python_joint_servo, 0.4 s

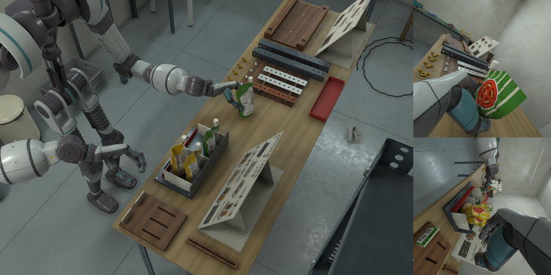R joints 16 70 -26 133 33 -30 -35, 577 -265 196, 84 -14 -52, 17 99 1, 34, tips 21 31 153, 30 85 154, 5 85 154. L joints 13 13 -3 103 148 57 -57, 729 369 51, 88 -10 -46, -8 -100 5, 52, tips 21 -24 154, 29 -98 155, 6 -95 155. Torso joints 563. Base. Camera 1216 -812 1499, -30 51 -81, 87 50 -1
right.servo_j([0.273, 1.230, -0.448, 2.314, 0.571, -0.519, -0.604])
right.gripper.move(0.034)
right.move_thumb(0.021, 0.031, 0.153)
right.move_index(0.030, 0.085, 0.154)
right.move_middle(0.005, 0.085, 0.154)
left.servo_j([0.227, 0.220, -0.058, 1.801, 2.578, 0.993, -0.990])
left.gripper.move(0.052)
left.move_thumb(0.021, -0.024, 0.154)
left.move_index(0.029, -0.098, 0.155)
left.move_middle(0.006, -0.095, 0.155)
torso.move(0.563)
base.move(0.000, 0.000, 0.000)

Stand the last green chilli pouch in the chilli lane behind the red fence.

right.move_thumb(0.021, 0.030, 0.153)
right.move_index(0.030, 0.085, 0.155)
left.servo_j([0.226, 0.219, -0.058, 1.797, 2.576, 0.989, -0.987])
left.gripper.move(0.071)
left.move_thumb(0.021, -0.007, 0.155)
left.move_index(0.029, -0.112, 0.157)
left.move_middle(0.006, -0.112, 0.156)
